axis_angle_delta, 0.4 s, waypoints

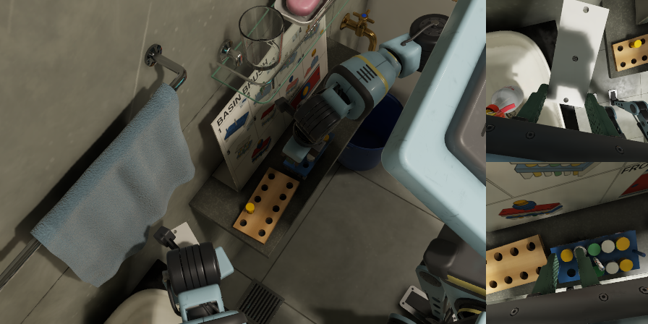R 539 -26 39, 21 0 -98, 0 -100 0, 28. L 506 355 174, 15 -7 -99, -42 -91 0, 57. Base. Camera 276 448 1101, 30 -33 -90, -82 -58 -6

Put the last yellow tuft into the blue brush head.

right position: 0.0 0.2 1.5; gripper: 3.6
left position: 0.0 0.0 0.0; gripper: 4.7
base: 0.0 0.0 0.0
